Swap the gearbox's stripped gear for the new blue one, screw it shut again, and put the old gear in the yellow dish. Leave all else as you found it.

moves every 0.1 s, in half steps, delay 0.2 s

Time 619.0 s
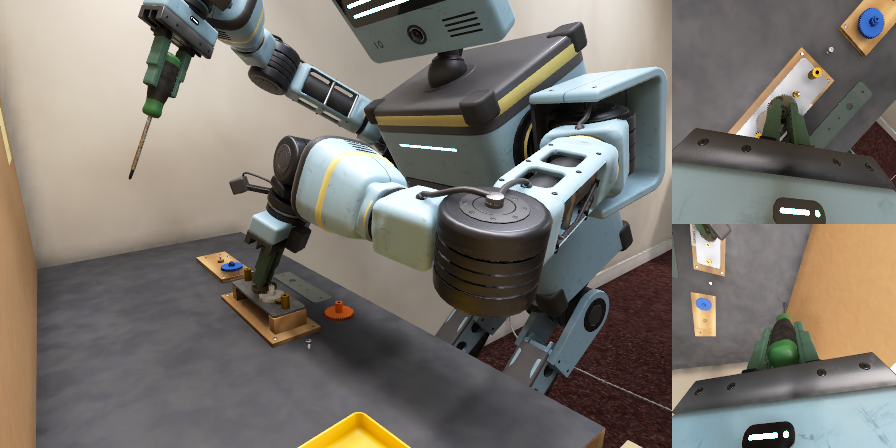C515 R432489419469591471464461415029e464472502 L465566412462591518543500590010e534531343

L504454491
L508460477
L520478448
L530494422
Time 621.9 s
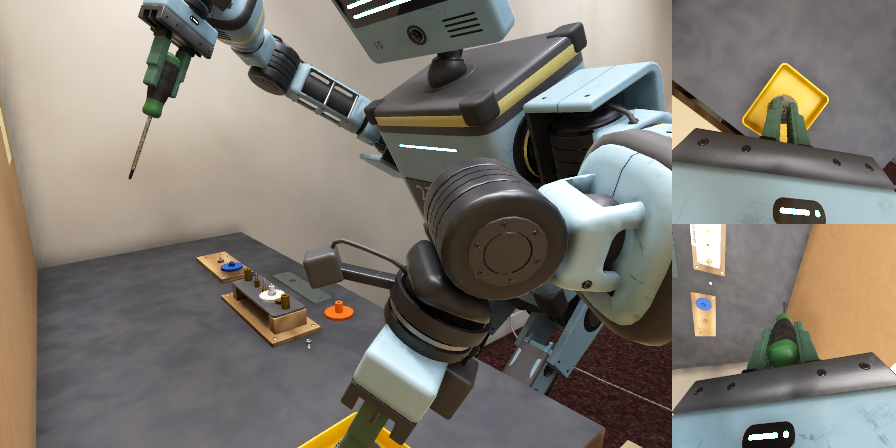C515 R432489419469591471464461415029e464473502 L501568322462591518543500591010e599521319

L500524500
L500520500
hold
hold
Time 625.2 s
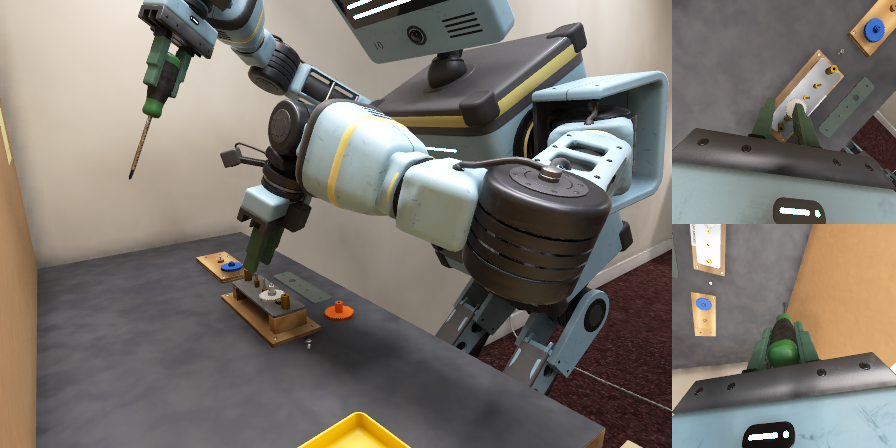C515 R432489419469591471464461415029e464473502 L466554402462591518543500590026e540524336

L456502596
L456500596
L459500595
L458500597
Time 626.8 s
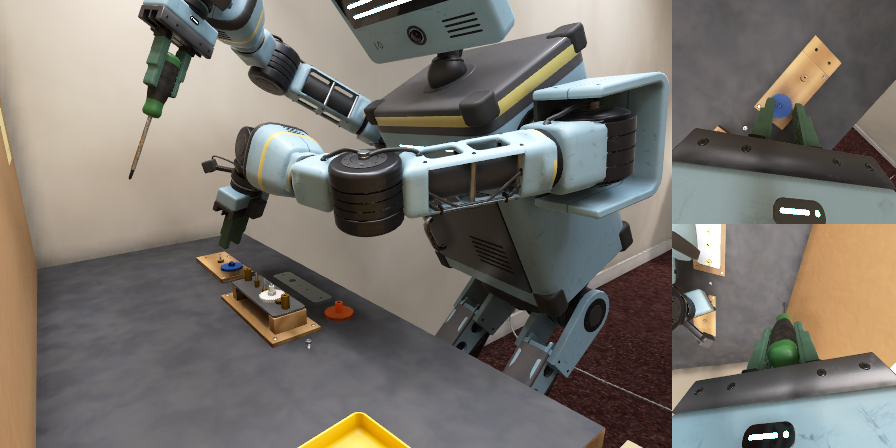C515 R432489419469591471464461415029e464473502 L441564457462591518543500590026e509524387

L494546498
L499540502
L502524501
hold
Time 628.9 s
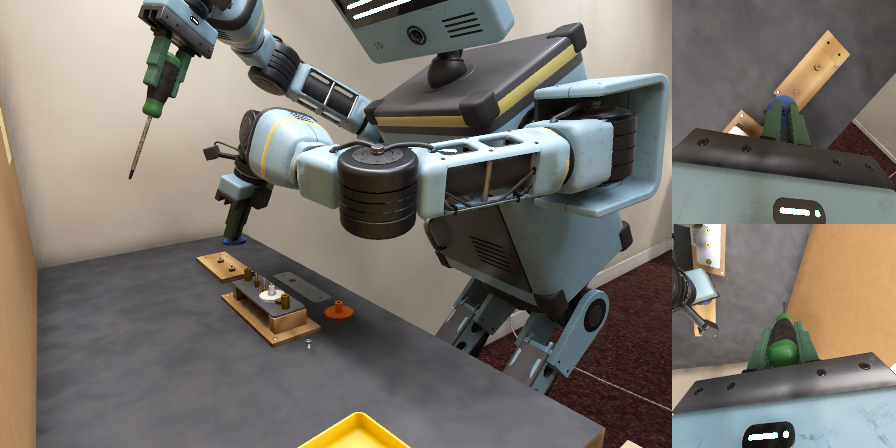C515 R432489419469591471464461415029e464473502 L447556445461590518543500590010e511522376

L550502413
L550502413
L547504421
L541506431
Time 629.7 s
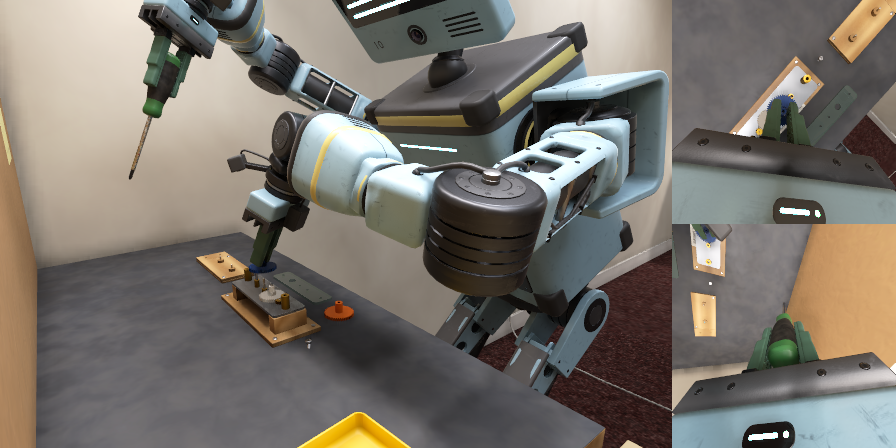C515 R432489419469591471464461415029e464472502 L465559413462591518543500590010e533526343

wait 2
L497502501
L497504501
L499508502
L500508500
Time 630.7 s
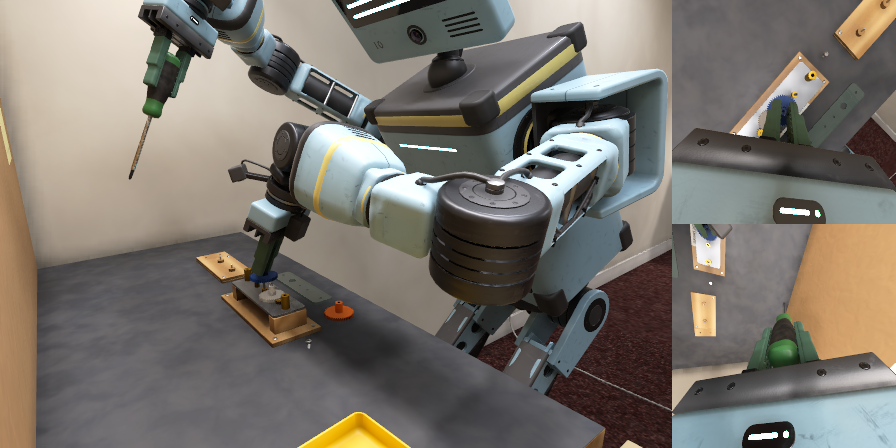C515 R432489419469591471464461415029e464472502 L465562412462591518543500590010e533528343

L500510500
L500510500
L501510498
L501510498
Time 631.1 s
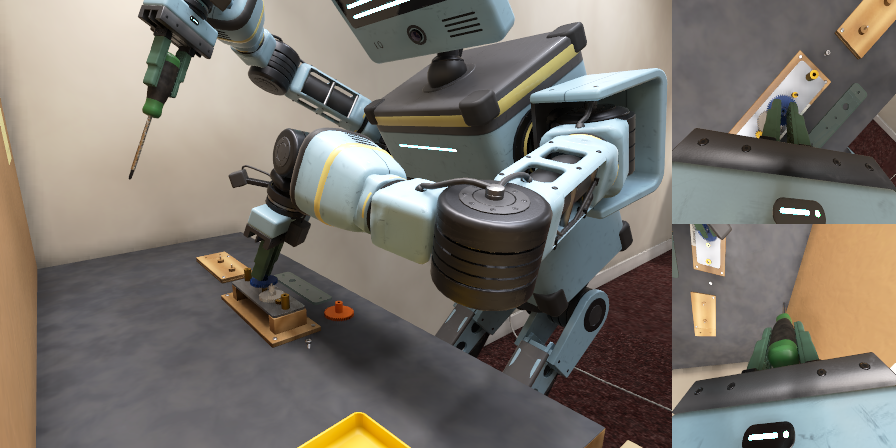C515 R432489419469591471464461415029e464472502 L465564412462591518543500590010e533529343

L501512498
L501512498
L501508498
hold
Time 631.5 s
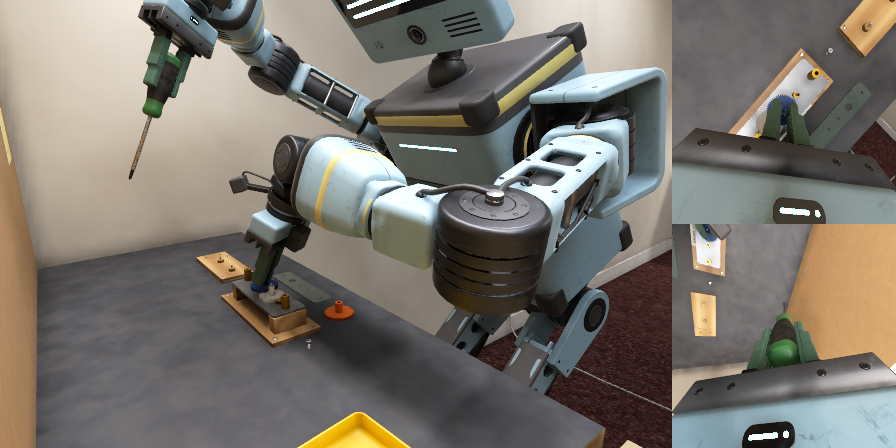C515 R431489419469591471464461415029e464472502 L465566412462591518543500590010e534531343

hold
L500500500500500500500
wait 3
L500500500500500500516
hold
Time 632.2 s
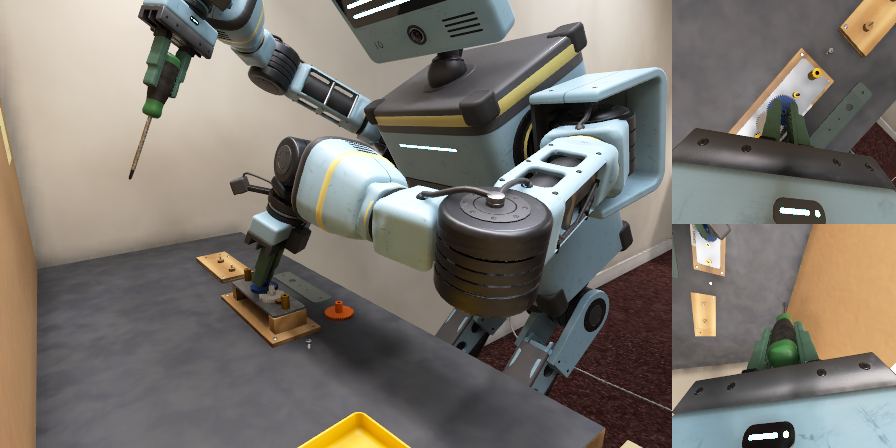C515 R432489419469591471464461415029e464472502 L465566412461590518543500590010e534531343

hold
hold
L503492499
L508474498
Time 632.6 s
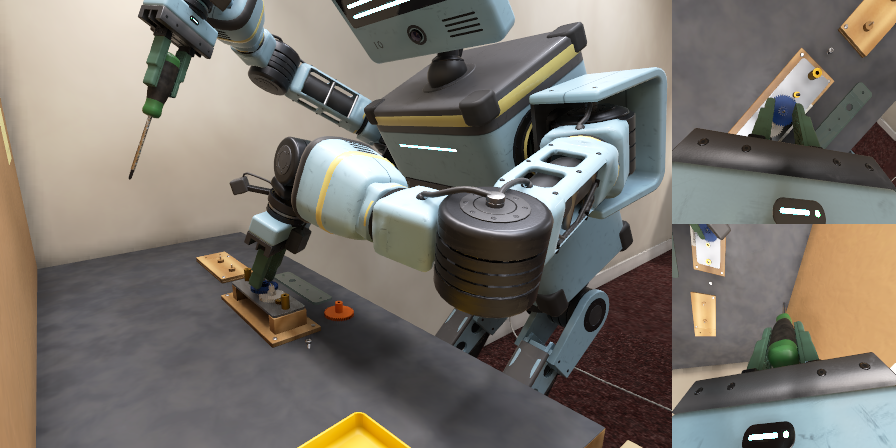C515 R432489419469591471464461415029e464472502 L465566412461590518543500590026e534531343

L524464497499500497500
L554472495
L581486494500500500500
L594496493
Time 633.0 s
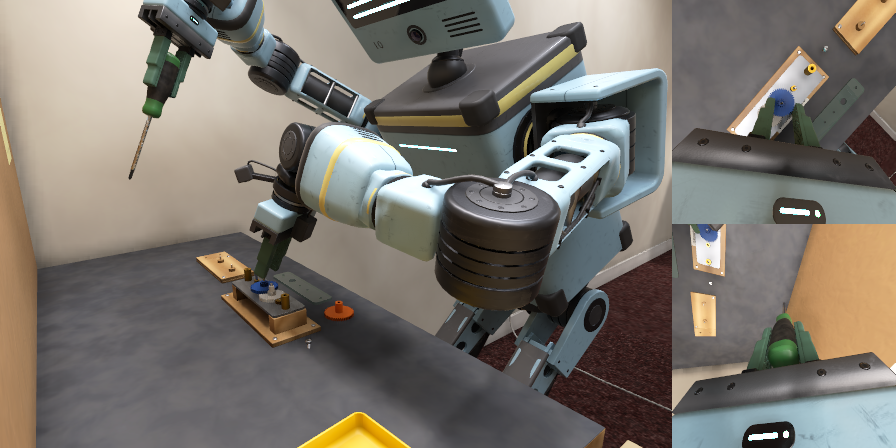C515 R431489419469591471464461415029e464472502 L471560412462591518543500590026e536528340

L594506493
L585518494
L568526495
L535532497
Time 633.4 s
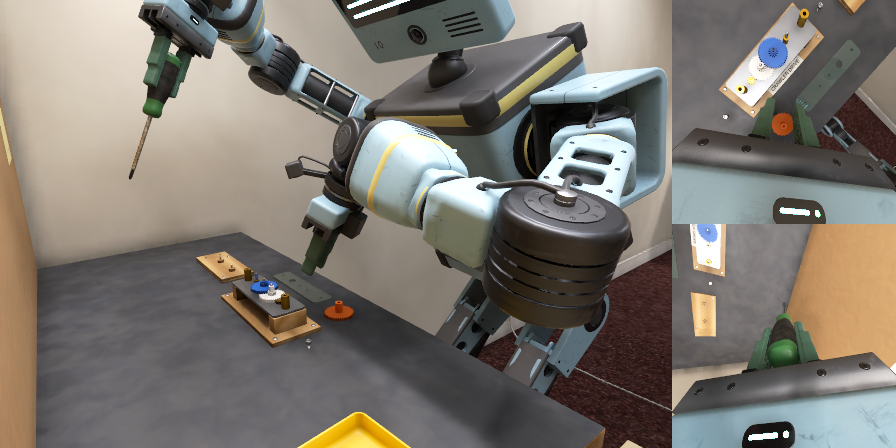C515 R432489419469591471464461415029e464472502 L491561410461590518543500590026e546530333

L511528498e512510496
L502518501e504502498
hold
hold
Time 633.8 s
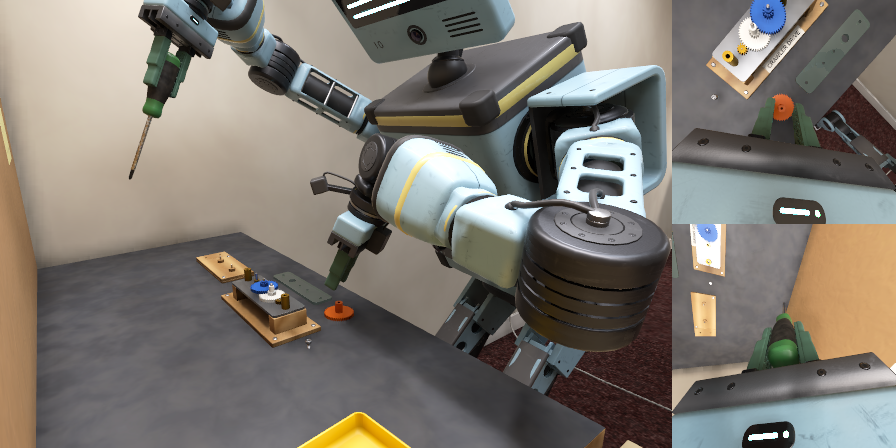C515 R431489419469591471464461415029e464472502 L496567410462591518543500590026e550532332

L500520500
L499542502
L499546502
L500538500
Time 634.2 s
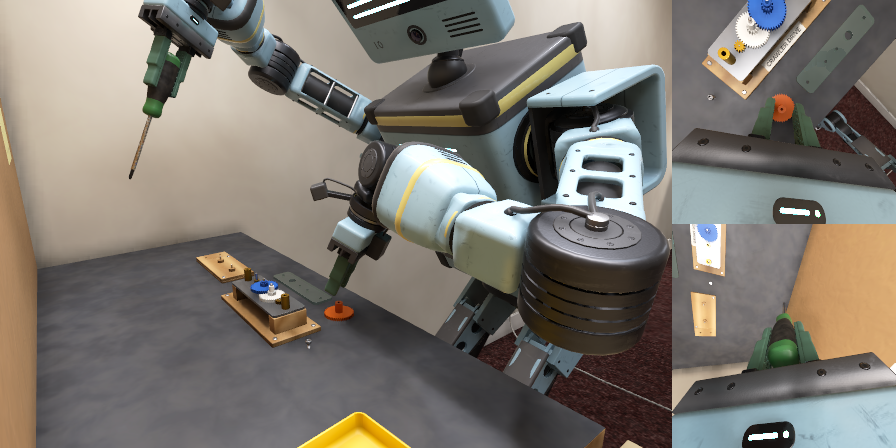C515 R432489419469591471464461415029e464472502 L496572410462591518543500590026e551535332

L500524500
hold
hold
hold
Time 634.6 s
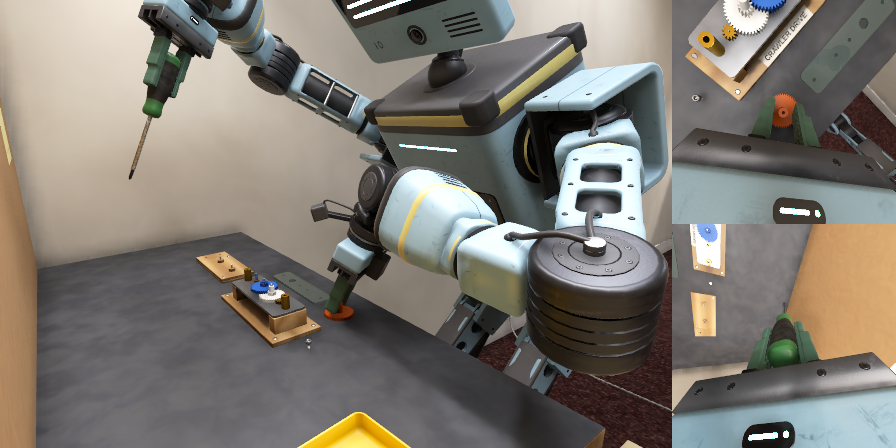C515 R432489419469591471464461415029e464472502 L496577410462591518543500590026e552538332

L501500498500500500474
hold
L500500500
hold
L500490500
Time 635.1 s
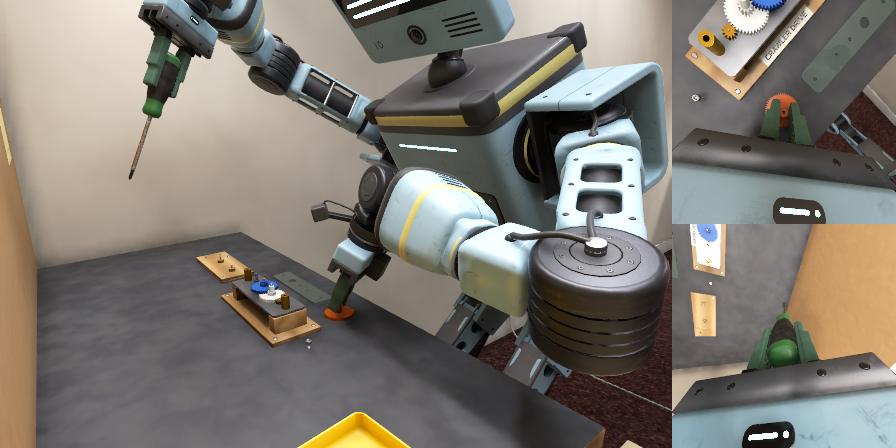C515 R432489419469591471464461415029e464472502 L496577410462591518543500590012e552538332

L500472500
L500458500
L500448500
L492438502e478460500
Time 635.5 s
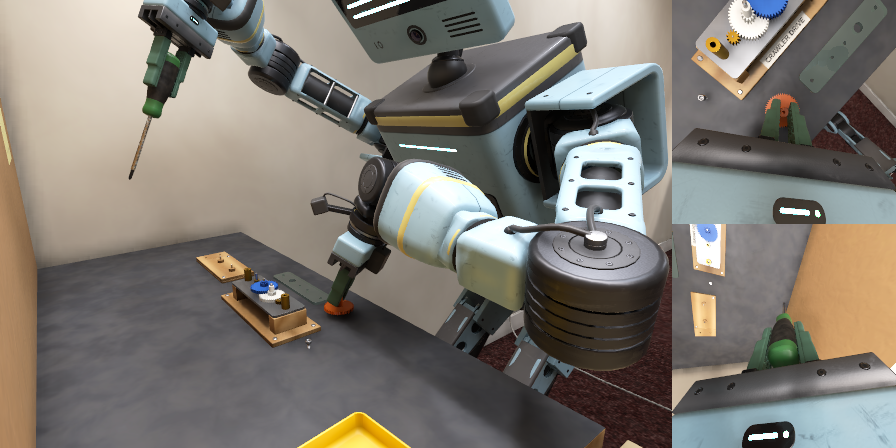C515 R432489419469591471464461415029e464472502 L496572410462591518543500590012e551536332

L478428505e468454508
L455438511e458464520
L428466517e447478532
L409488521e445490540
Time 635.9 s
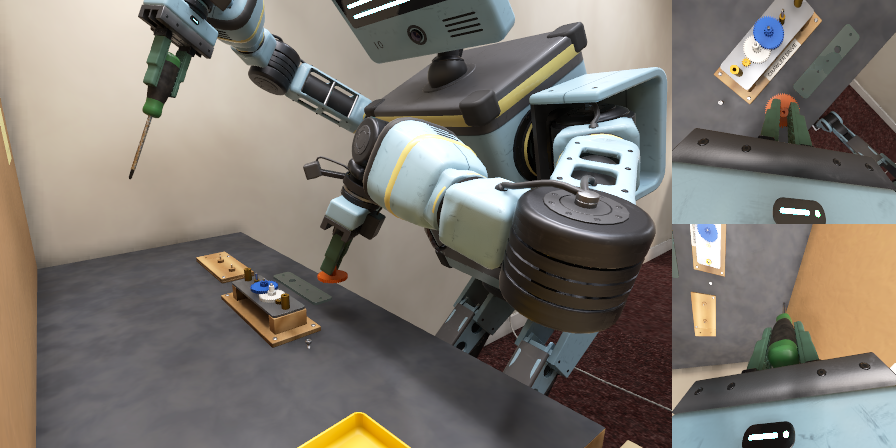C515 R432488419469591471464461415029e464472502 L491558411462591518543500590012e544527334

L404496522e446496546
L408500523e450492543
L416504521e455496542
L437508516
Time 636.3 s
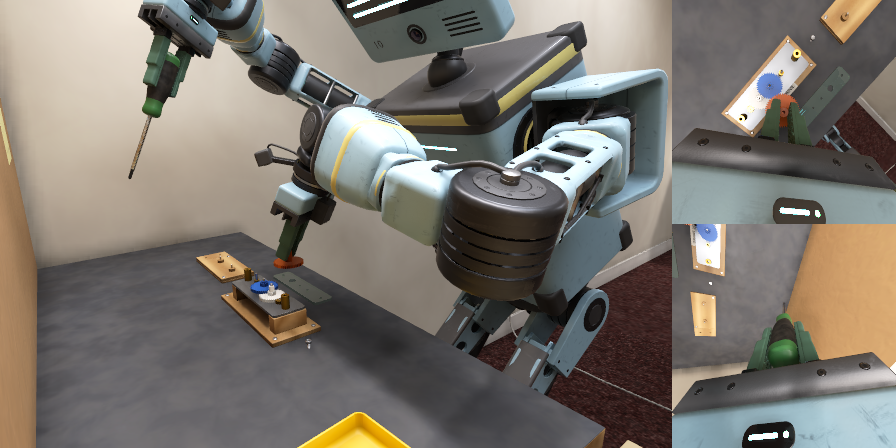C515 R431489419469591471464461415029e464473502 L471556416463591518543499590012e532525343

L464518507
L484520502
L494510501
hold
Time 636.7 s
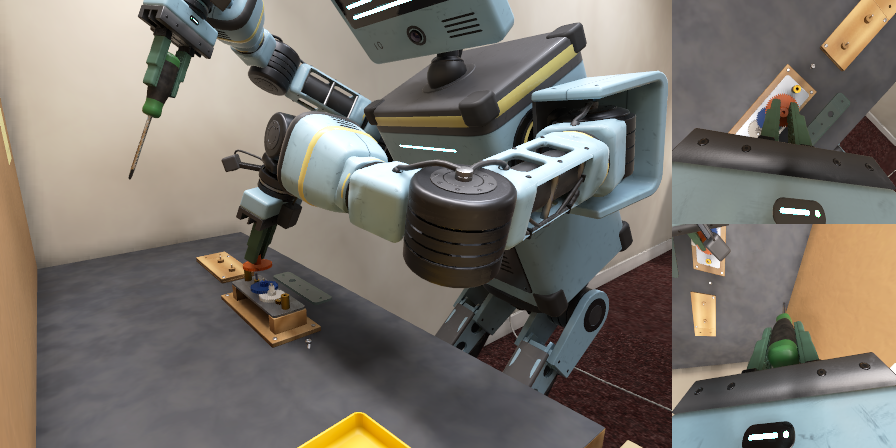C515 R432489419469591471464461415029e464473502 L461559418462591518543500590012e528526348

hold
hold
L500502500
L500504500
L500506500
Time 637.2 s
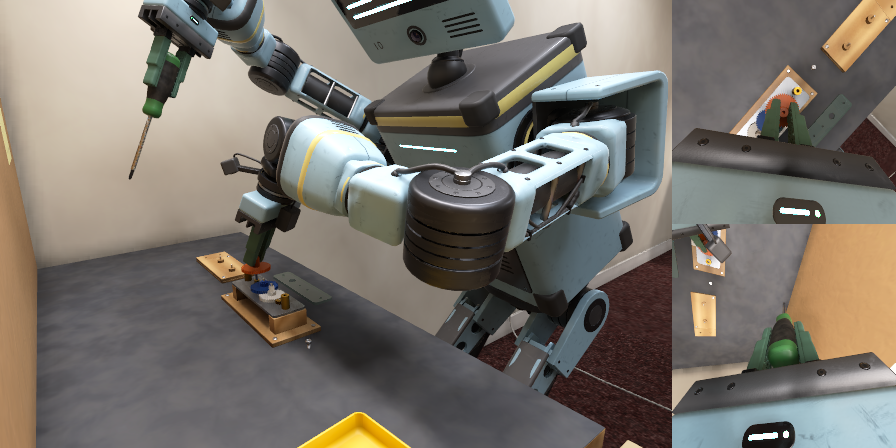C515 R432489419469591471464461415029e464473502 L461560419462591518543500590012e527527348

L500508500
L500510500
L500510500
L500510500
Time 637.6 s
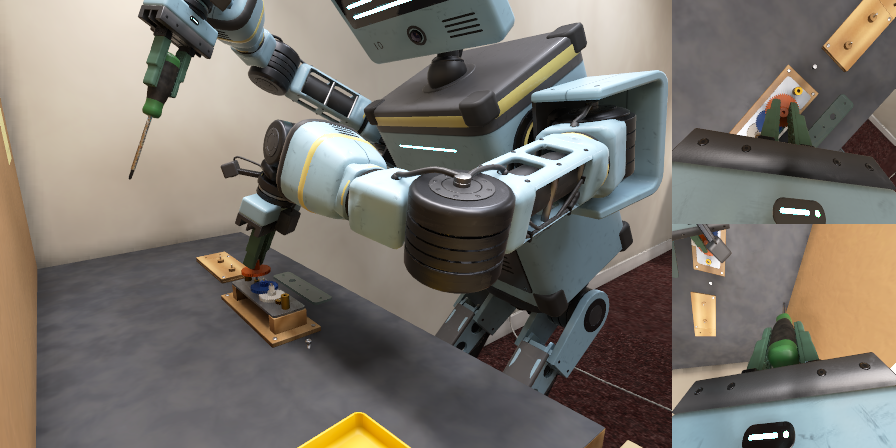C515 R432489419469591471464461415029e464473502 L461561419462591518543500590012e528527348

L501510498
L501510498
L501510498
L501510498
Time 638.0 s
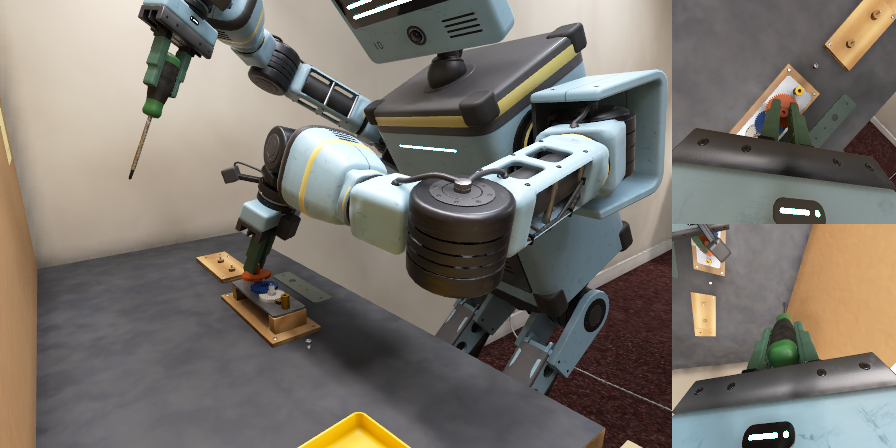C515 R431489419469591471464461415029e464473502 L461563419462591518543500590012e528529348

L501510498
L501508498
hold
hold
L500500500500500500500
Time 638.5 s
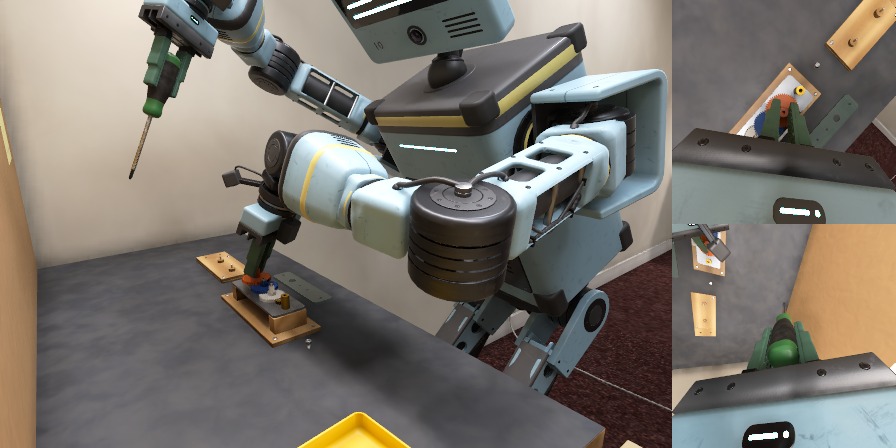C515 R432489419469591471464461415029e464473502 L461564419461590518543500590012e528529348

hold
hold
hold
L500500500500500500522
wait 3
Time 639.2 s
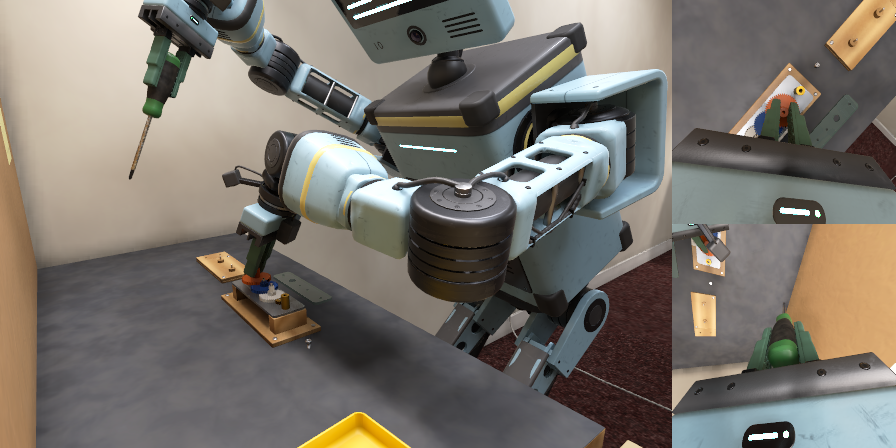C515 R432489419469591471464461415029e464473502 L461564419461590518543500590024e528529348

L500496500498502499500
L503486499494506494500
L506476502492512490500
L512472508490518486500
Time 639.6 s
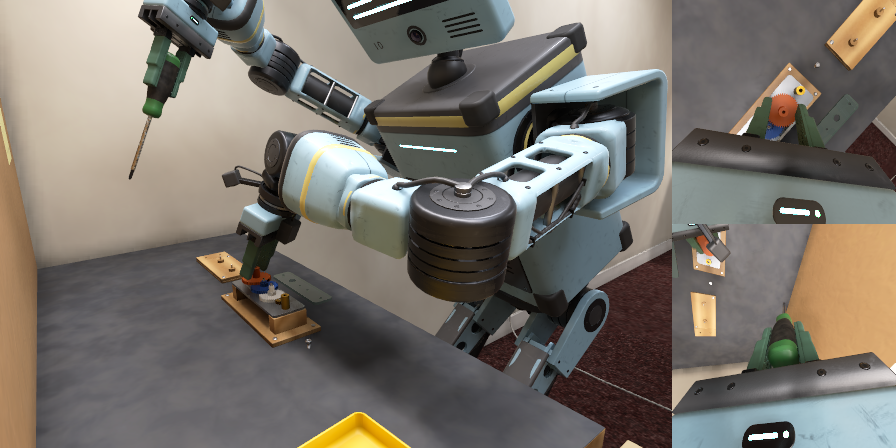C515 R432489419469591471464461415029e464473502 L461564419463591518544500590034e527528349

L521478516487524484500
L531490530485526483500
L538500537485526483500
L538504540487526484500
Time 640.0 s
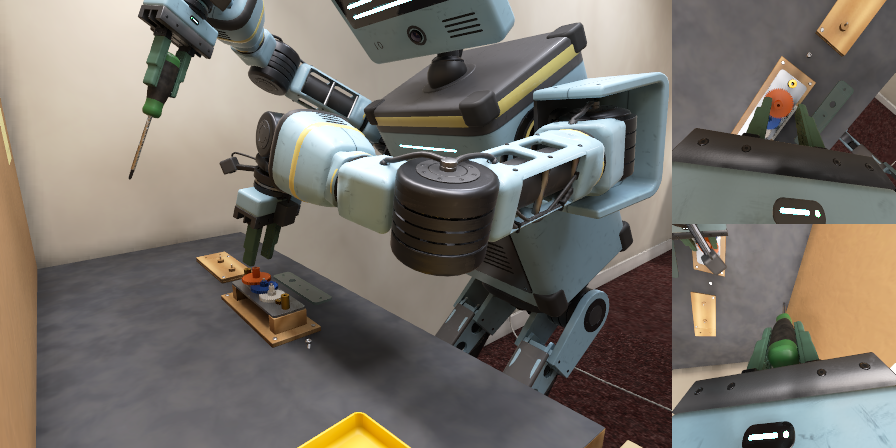C515 R432489419469591471464461415029e464473502 L465559421475596514557503582034e523522354

L538506540487524484500
L540510541485524483500
L539514538485524483500
L534526532488522485500
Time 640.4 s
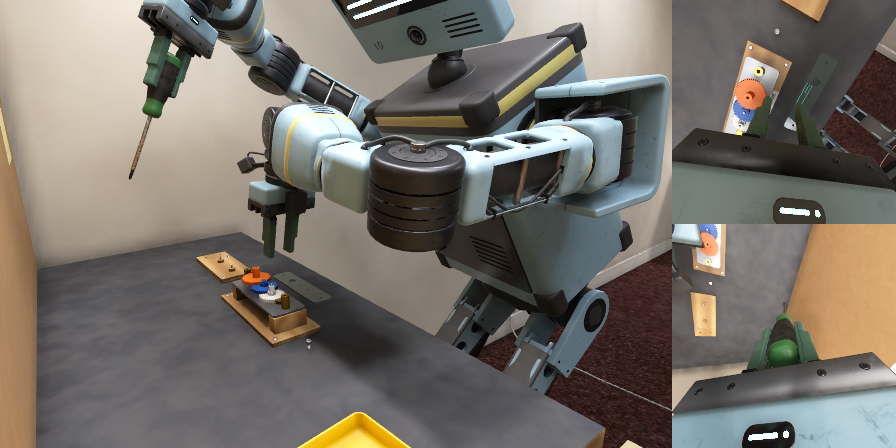C515 R432489419469591471464461415029e464473502 L473560430490599507572502569034e517520362

L523536523492516490500
L511536512
L505530503499502497500
L502518501
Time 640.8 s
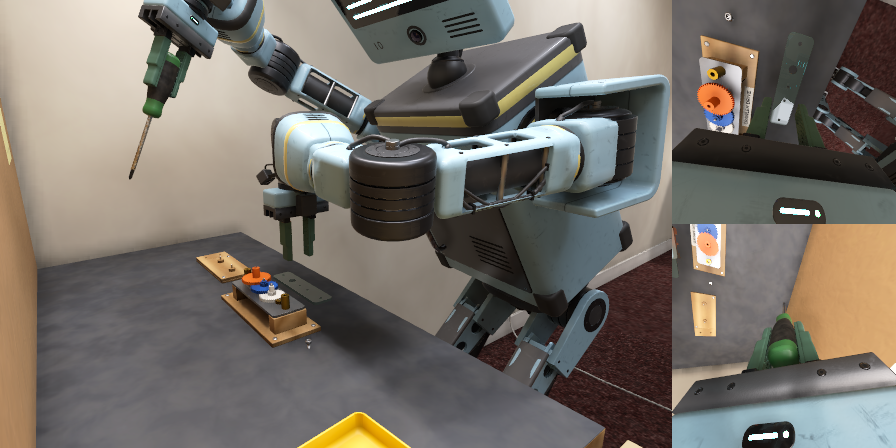C515 R432489419469591471464461415029e464473502 L480566437500600500582500558034e514522368

hold
hold
L500514500500500500524
L499530502
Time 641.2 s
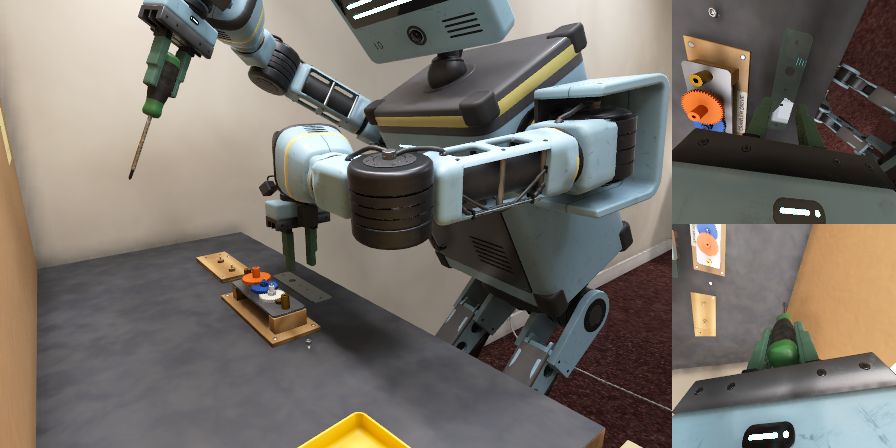C515 R432489419469591471464461415029e464473502 L480569437501600500582500558034e514523368

L499536502
L500536500
L500534500
L500528500
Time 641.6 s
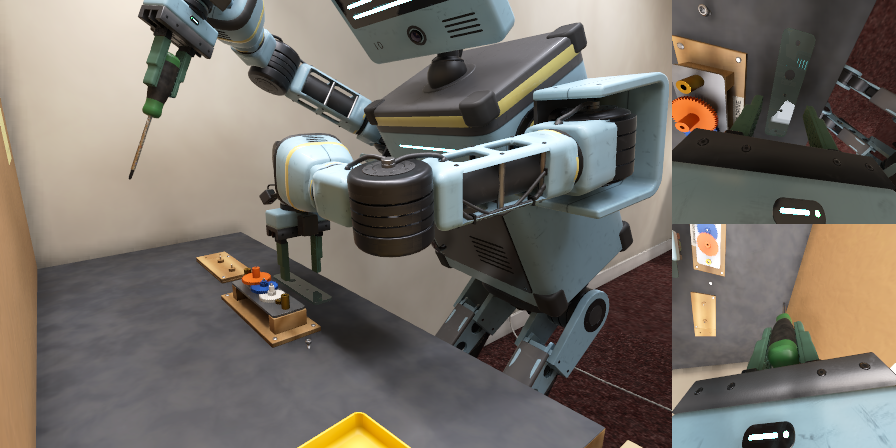C515 R431489419469591471464461415029e464473502 L480575437501600500582500557058e515527369

L500514500
L502504501
hold
L500500500
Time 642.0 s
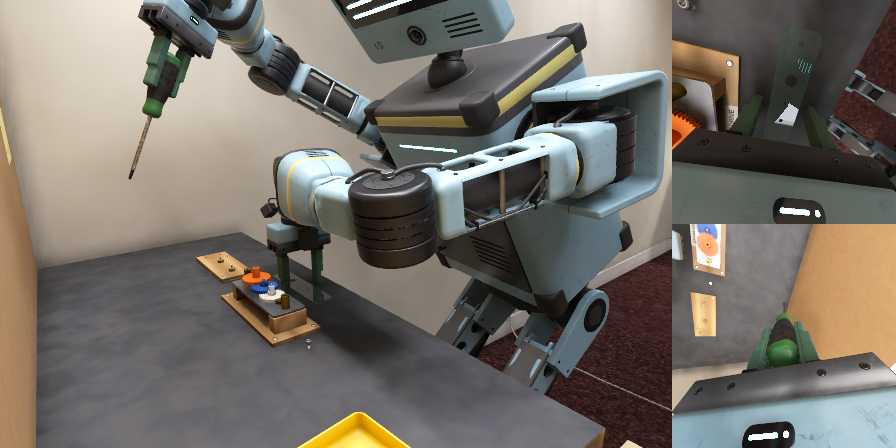C515 R431489419469591471464461415029e464473502 L480580437501600500582500558058e515529369

L500500500500500500460
L500500500500500500460
L500500500500500500460
L500500500500500500490
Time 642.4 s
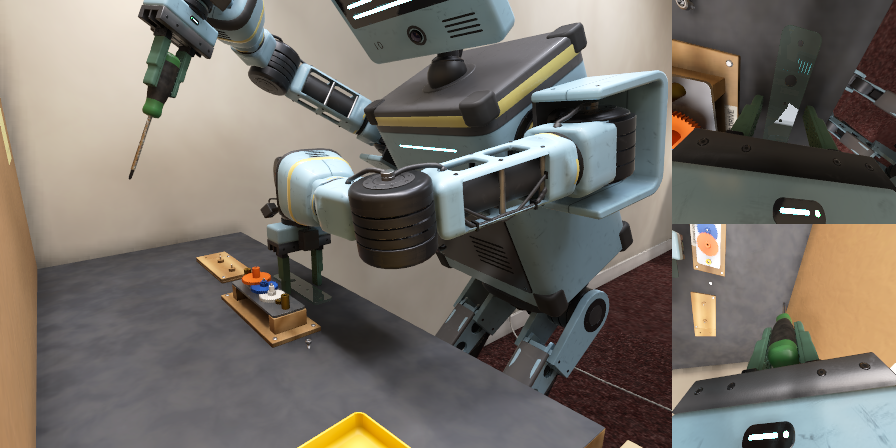C515 R432489419469591471464461415029e464473502 L480580437501600500582500558050e515529369

L500496500502500501490
L500480500502500501490
L500458500
L500430500
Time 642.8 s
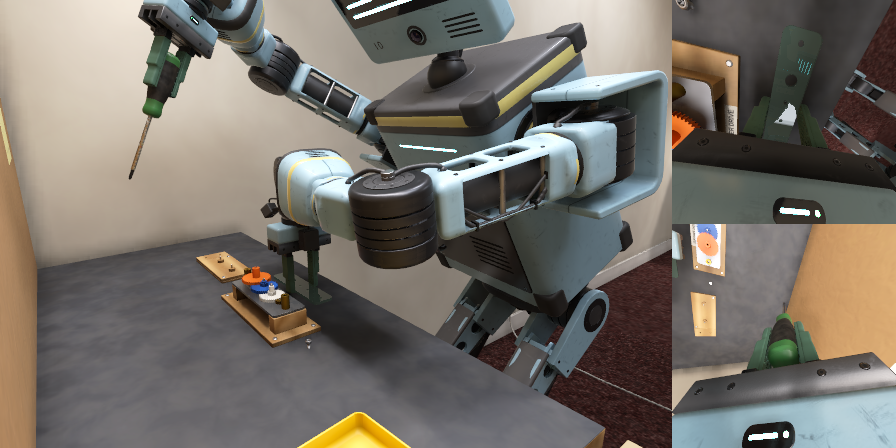C515 R431489419469591471464461415029e464473502 L480580437500600500582500558039e515528368

L496412495
L485416471498500499500
L475434443e511436469
L465464419e522448452
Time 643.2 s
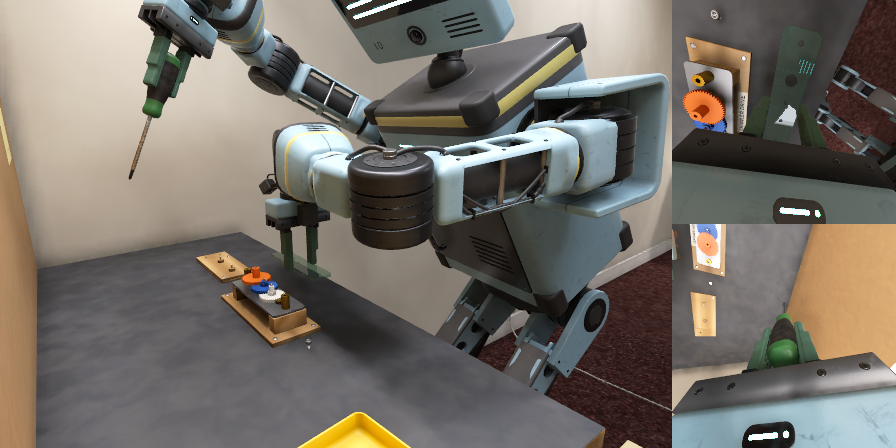C515 R432489419469591471464461415029e464473502 L479564436500600501582500557039e514519367

L460488409
L463502415
L469504431
L482514459
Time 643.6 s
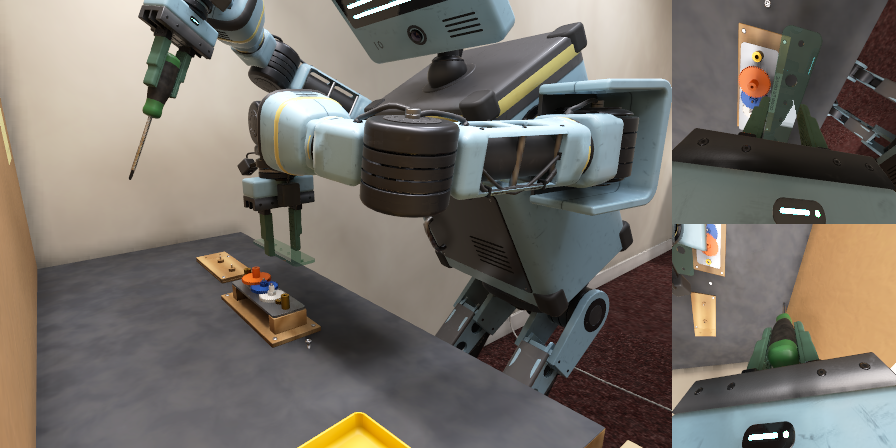C515 R432489419469591471464461415029e464473502 L473557421501600500582499558039e518513359

L492520483
L499516494
L499506497
hold
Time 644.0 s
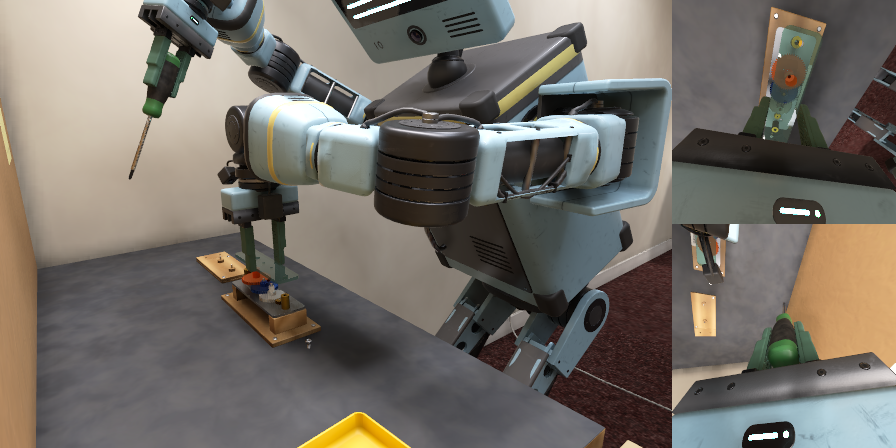C515 R432489419469591471464461415029e464473502 L468560410501600500582500558039e521514355

hold
hold
L501502503
L499506504
L498508503
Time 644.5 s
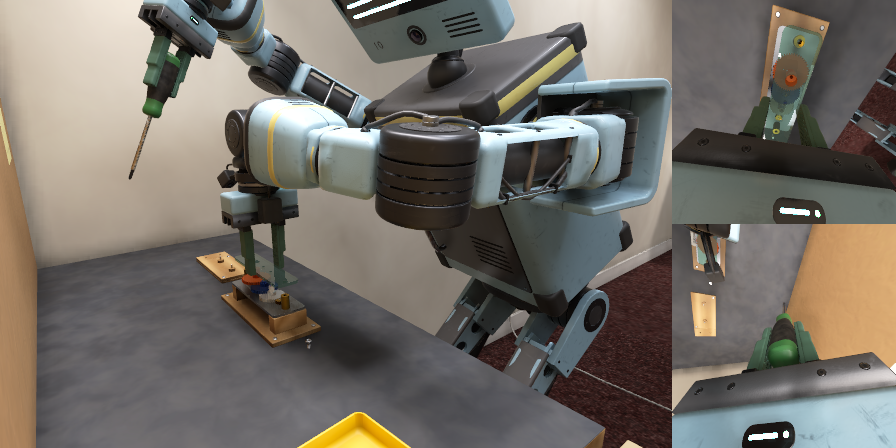C515 R432489419469591471464461415029e464473502 L468561410500600500582500558039e521514355

L499508502
L500508500
L500510500
L500508500
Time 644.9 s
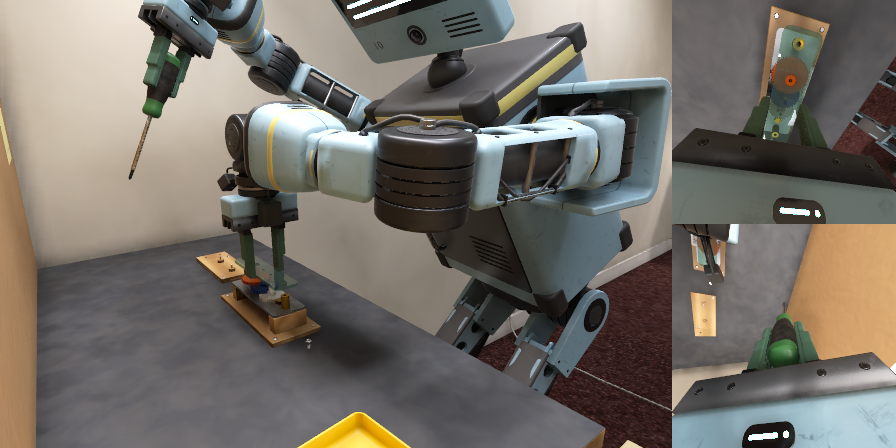C515 R432489419469591471464461415029e464473502 L468562411500600500582500558039e521515355

L500506500
hold
hold
hold
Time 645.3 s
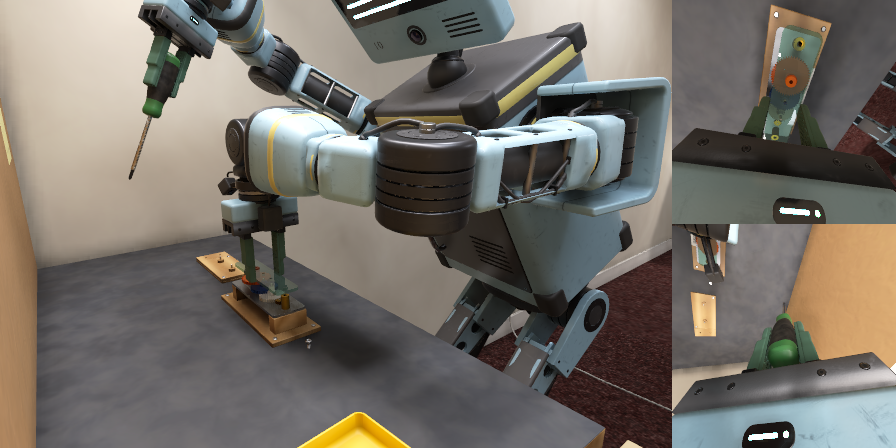C515 R431489419469591471464461415029e464473502 L468564411501600500582500558039e521516355

hold
L501502498
L501504498
L500506500
L500508500
L500510500
L500506500
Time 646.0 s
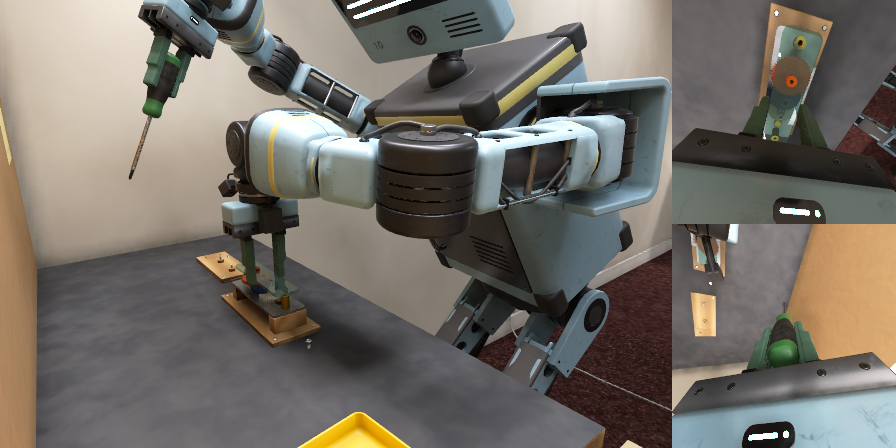C515 R432489419469591471464461415029e464473502 L468565410500600500582500558039e521517355

hold
hold
L500500500
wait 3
L500500500500500500511
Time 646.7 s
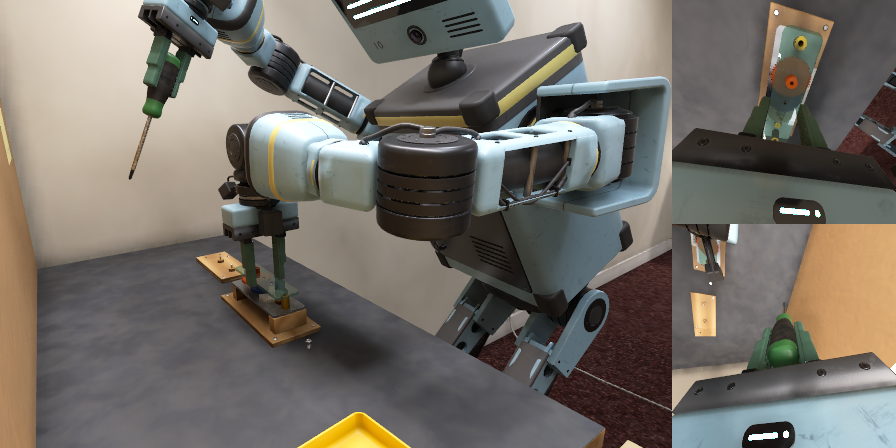C515 R432489419469591471464461415029e464473502 L468565410500600500582500558039e521517355

hold
hold
hold
L500492500
L499474502
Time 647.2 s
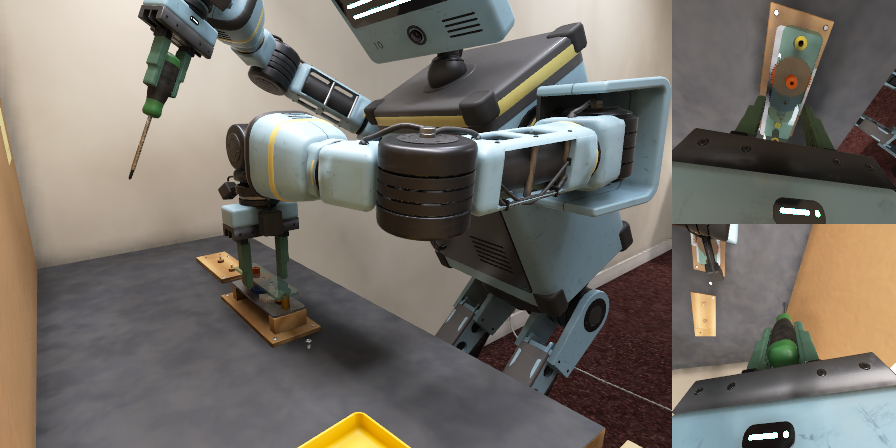C515 R431489419469591471464461415029e464473502 L468565410500600500582500558050e521517355

L491462513
L471472541
L454486566
L446494577
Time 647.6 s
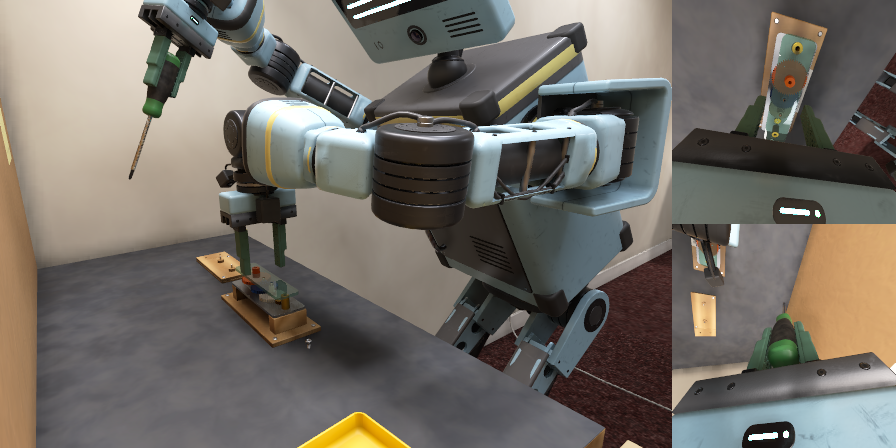C515 R432489419469591471464461415029e464473502 L465559414500600500582500558050e518514360

L445500579
L445508576
L451520566
L467540546
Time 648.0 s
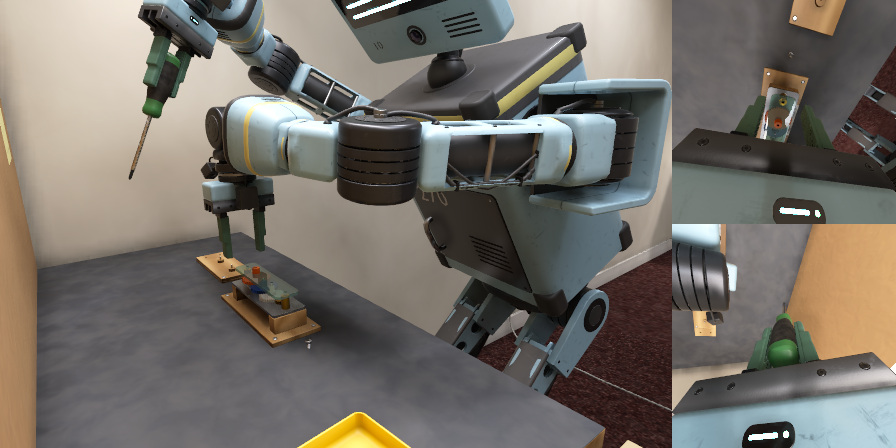C515 R431489419469591471464461415029e464473502 L455559429501600500582499558050e511512374

L483552522
L493546507
L499532502
L500516500
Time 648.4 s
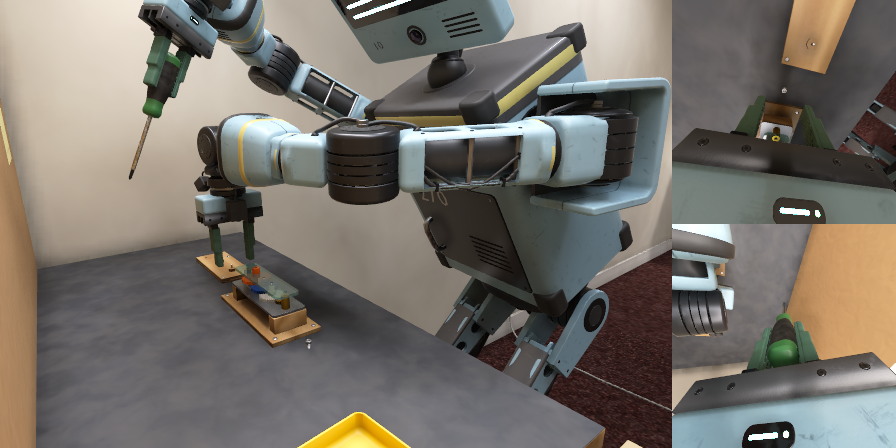C515 R431489419469591471464461415029e464473502 L448569438501600500582500558050e508516389

L500506500
hold
hold
hold
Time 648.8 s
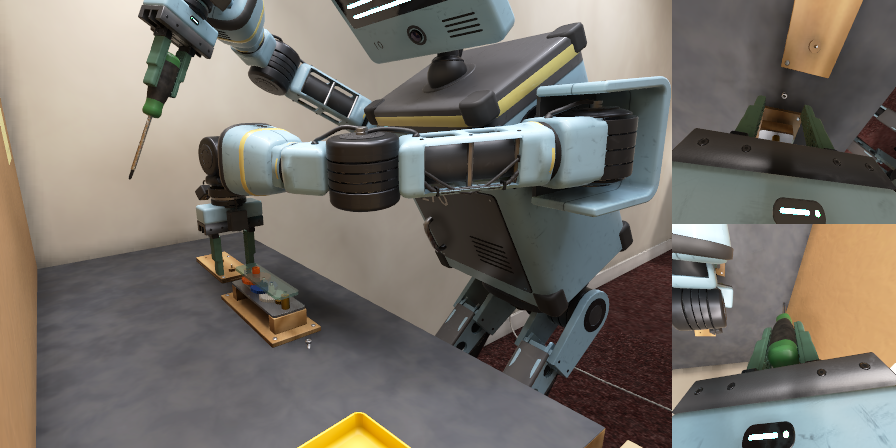C515 R432489419469591471464461415029e464473502 L448571438500600500582500558050e508518389

L500516500500500500472
L500532500
L500534500
L500528500
L500516500
